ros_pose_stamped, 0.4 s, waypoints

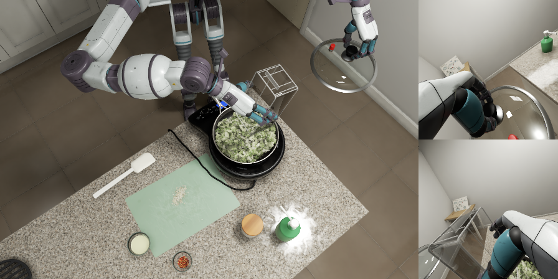R 695 78 1252, -22 73 -65, 96 28 -2, 119, tips 21 -16 151, 28 132 153, 5 119 156. L 536 479 1223, 0 1 -100, -93 -38 -1, 32, tips 21 -29 153, 34 -82 154, 8 -81 154. Base. Camera 1247 -213 2250, -41 8 -91, 21 98 0
right_pose: {position: {x: 0.6949, y: 0.0778, z: 1.2518}, orientation: {x: -0.549, y: -0.724, z: -0.245, w: 0.338}}
right_gripper: {position: 0.1190}
right_thumb: {thumb_x: 0.0211, thumb_y: -0.0158, thumb_z: 0.1506}
right_index: {index_x: 0.0283, index_y: 0.1316, index_z: 0.1526}
right_middle: {middle_x: 0.0051, middle_y: 0.1186, middle_z: 0.1562}
left_pose: {position: {x: 0.5361, y: 0.4790, z: 1.2234}, orientation: {x: -0.830, y: 0.558, z: 0.000, w: 0.003}}
left_gripper: {position: 0.0319}
left_thumb: {thumb_x: 0.0210, thumb_y: -0.0293, thumb_z: 0.1530}
left_index: {index_x: 0.0336, index_y: -0.0823, index_z: 0.1543}
left_middle: {middle_x: 0.0082, middle_y: -0.0809, middle_z: 0.1544}
base: {forward: 0.0000, left: 0.0000, turn_left: 0.000}

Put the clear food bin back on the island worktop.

right_pose: {position: {x: 0.6933, y: 0.0796, z: 1.2543}, orientation: {x: -0.552, y: -0.730, z: -0.239, w: 0.325}}
right_gripper: {position: 0.1055}
right_thumb: {thumb_x: 0.0221, thumb_y: 0.0121, thumb_z: 0.1556}
right_index: {index_x: 0.0282, index_y: 0.1038, index_z: 0.1589}
right_middle: {middle_x: 0.0060, middle_y: 0.1028, middle_z: 0.1551}
left_pose: {position: {x: 0.5354, y: 0.4778, z: 1.2265}, orientation: {x: -0.830, y: 0.558, z: -0.001, w: 0.004}}
left_gripper: {position: 0.0171}
left_thumb: {thumb_x: 0.0230, thumb_y: -0.0594, thumb_z: 0.1439}
left_index: {index_x: 0.0309, index_y: -0.0643, index_z: 0.1486}
left_middle: {middle_x: 0.0080, middle_y: -0.0674, middle_z: 0.1487}
